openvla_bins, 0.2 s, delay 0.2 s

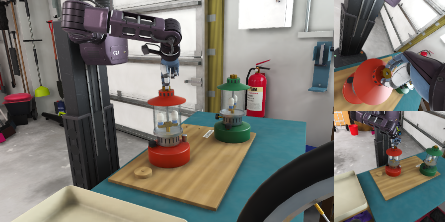R -1 -88 912, 4 96 28, -6 -28 96, 29, tips 13 19 105, 20 60 106, 5 60 106, -8 33 55, -18 33 50. Base. Camera 1281, -4 -96 -28

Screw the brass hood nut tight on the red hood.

128 128 128 129 162 139 24 128 125 128 128 128 128 128 126 128 128 128 128 128 128 128 128 128 128
